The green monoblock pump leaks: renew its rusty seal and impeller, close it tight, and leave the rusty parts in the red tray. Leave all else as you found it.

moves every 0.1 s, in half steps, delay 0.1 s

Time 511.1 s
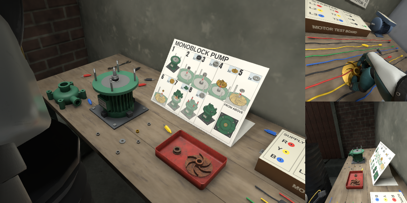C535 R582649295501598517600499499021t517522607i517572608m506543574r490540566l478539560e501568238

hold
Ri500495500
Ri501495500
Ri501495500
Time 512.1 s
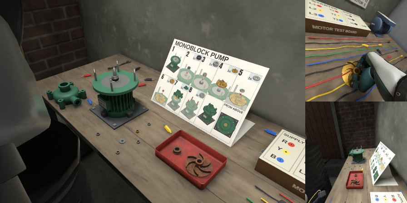C535 R582649295501598517600499499010t517528606i518564608m506543572r490540565l479539558e501568237

Rt501511495i502487494m500500497r500500497l500500498
Rm500500497r500500497l500500498
Rm500500497r500500497l500500498
Rt501511495m500500497r500500497l501501498
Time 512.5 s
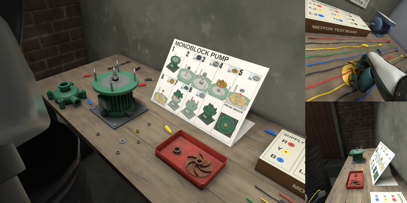C535 R582649295501598517600499499010t517529606i518564608m506543569r490540561l479540556e501568237

R500496502
R500484502m500500497r500501497l500501498
R499468506500498500500
R492448525500488500500
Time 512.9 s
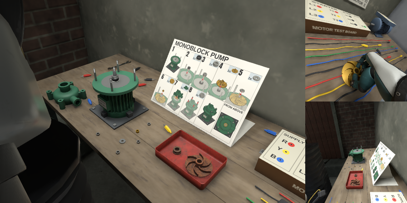C535 R582647295501598517600499499010t517529607i518564608m506543565r490541558l479541553e502568237

R481434545500474500500m500501498r499501499l500501498
R473426566500464500500
R466426578500458502500
R464428588500456502500m500501499r500502499
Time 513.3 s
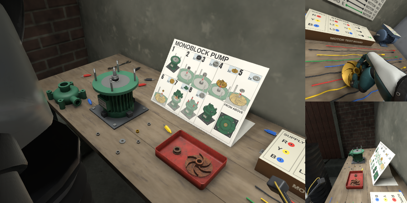C535 R577634305497598517598499518010t517529607i518564608m506544563r490542556l478542551e507560232

R462432587500458500500
R462432587500460500500
R460432587500462500500
R459436589500464500500
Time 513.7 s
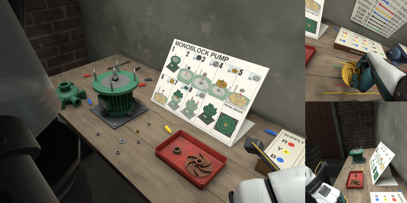C535 R569620323492599515588500547011t517529607i518564608m506545562r490543556l478542551e513556233

R457438590500464500500
R457438590500466500500
R455438592500466500500
R455442592500466500500
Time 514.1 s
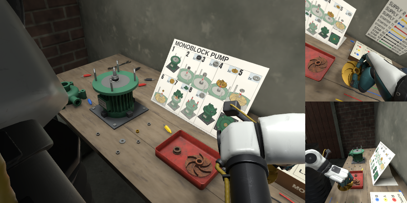C535 R560608341489599513573500568011t517529607i518564608m506545562r490543556l478542551e513565244

R455446592500468500500
R452450593500468502500
R452452595500468502500
R452454595500468500500
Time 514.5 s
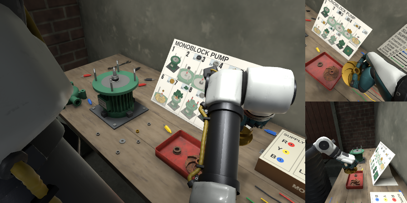C535 R550598361485599509555500584011t517529607i518564608m506545562r490543556l478542551e507578267

R450458595500468500500
R447462596500468500500
R445470596500468500500
R445478596502468500500
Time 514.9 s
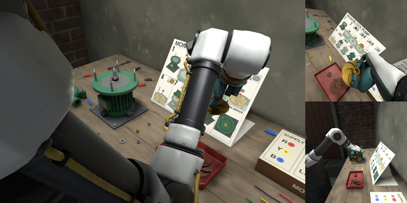C535 R539590381484598505533501594011t517529607i518564608m506545562r490543556l478542551e499582297

R446484592502468499500
R457490572500474498500
R469494552500482500500
R484498525500490500500
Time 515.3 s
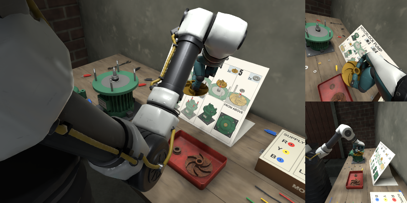C535 R529588398483599502513500599011t517529607i518564608m506545562r490543556l478542551e491578319

R492496506
hold
hold
hold
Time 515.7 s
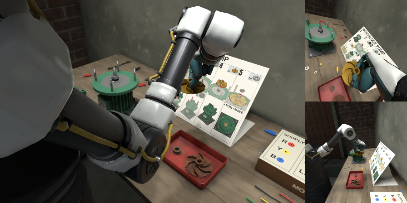C535 R528588400483599501510500600011t517529607i518564608m506545562r490543556l478542551e490576322

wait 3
R497496497
hold
hold
R498494500
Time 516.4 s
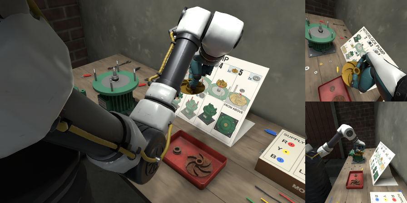C535 R528589400483598502510500599011t517529607i518564608m506545562r490543556l478542551e489576322

B501503504
B504511516
B507523534
B510534550
